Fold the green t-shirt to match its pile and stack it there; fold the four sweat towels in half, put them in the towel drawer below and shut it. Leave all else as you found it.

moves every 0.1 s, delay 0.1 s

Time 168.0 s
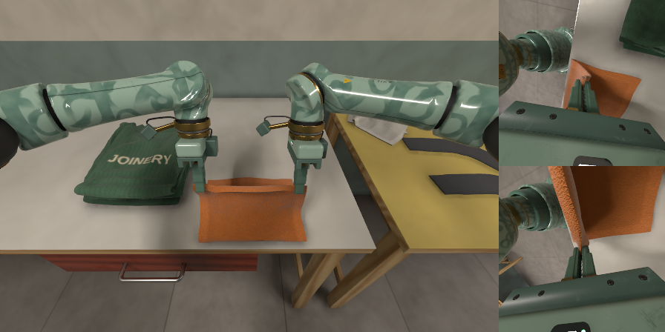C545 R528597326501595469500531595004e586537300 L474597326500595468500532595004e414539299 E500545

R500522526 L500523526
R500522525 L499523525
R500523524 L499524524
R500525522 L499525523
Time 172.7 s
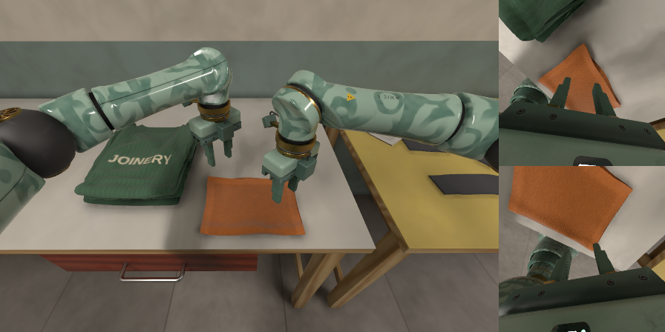C545 R519595320499600497577503564042e588541299 L483595348499600497577503563042e428544303 E500545

R486495472500518499500 L513494493501517499500
R485496471501518499500 L513495493501518500500
R485496470501517499500 L514496493501518500500
R484496469500517499500 L515497492500517499500
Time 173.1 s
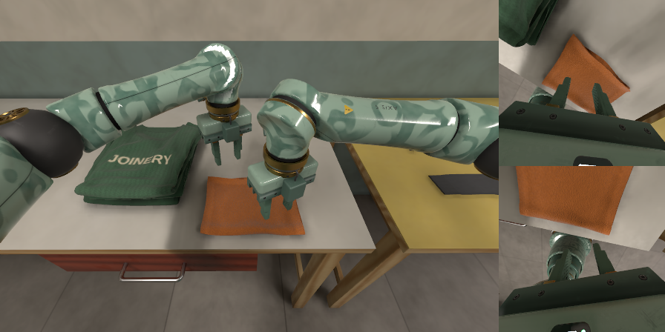C545 R513593308499600499591501541042e585543300 L489592345499600498591502541042e430545303 E500545

R482497469500518500500e480512505 L516497492500517499500
R480498468501518500500 L517498492501518499500
R481499469501517499500 L517498492501517499500
R484498474500513499500 L514499493501513500500
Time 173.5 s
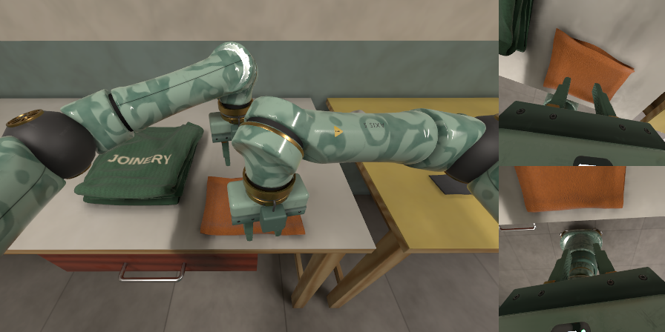C545 R505591294499600500599501515042e576546302 L496591342500600499599500515042e434546303 E500545

R489499482500509500500 L509499495501509500500
R495500491500505500500 L505500497
L502500499500501500500
hold
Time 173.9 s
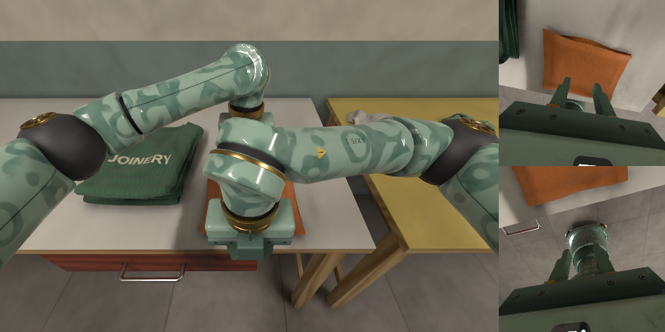C545 R500591286500600501600500500042e569548303 L500591340500600500600500500042e437547304 E500545

hold
hold
B500502500
B500505500
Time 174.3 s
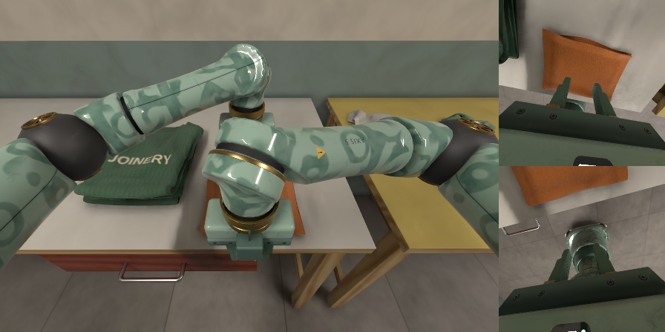C545 R500591286500600500600500500042e569548303 L500591340500600500600500500042e437547304 E500545

B501508500
B501512500
B501516500
L499499499 B502519500
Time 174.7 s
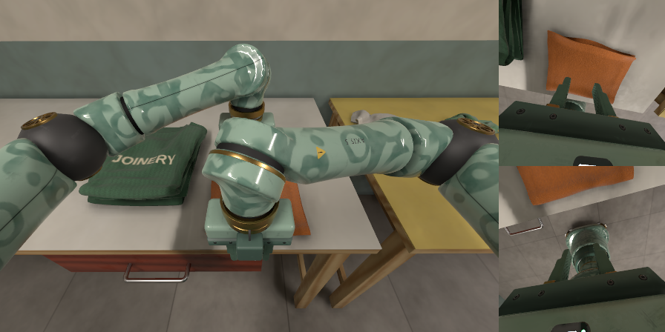C545 R500591286500600500600500500042e569548303 L500591340500600500600500500042e437547304 E500545

B502522500
B502526500
B502529500
B503532500
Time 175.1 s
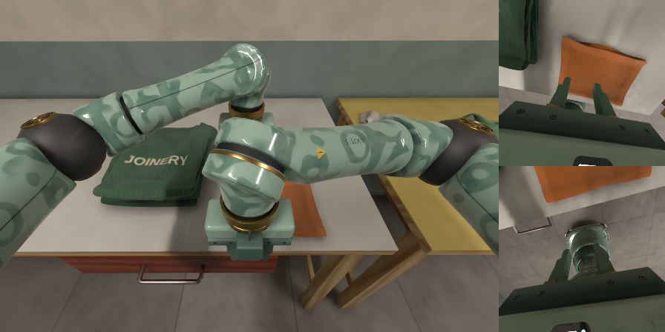C545 R500591286500600500600500500042e570548303 L500591340500600500600500500042e439546303 E500545

B503535501
B503539501
B503542500
B504544500
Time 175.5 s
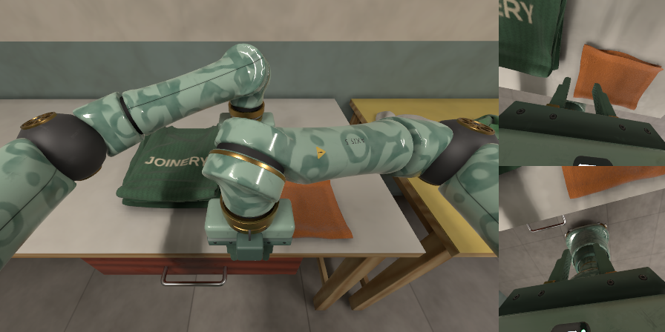C545 R500591286500600500600500500042e571548303 L500591340500600500600500500042e439546303 E500545

B504547500
B504550500
B504552500
B504554501
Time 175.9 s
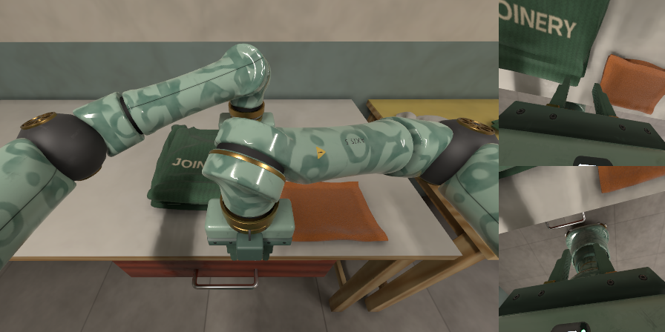C545 R500591286500600500600500500042e569548303 L500591340500600500600500500042e437546304 E500545

B504557501
B505559500
B505561500
B505563501
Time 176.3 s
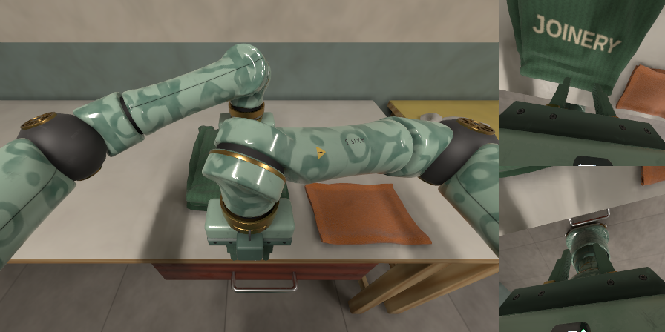C545 R500591286500600500600500500042e569548303 L500591340500600500600500500042e437547304 E500545

B505565501
B506566500
B506567500
B506569501
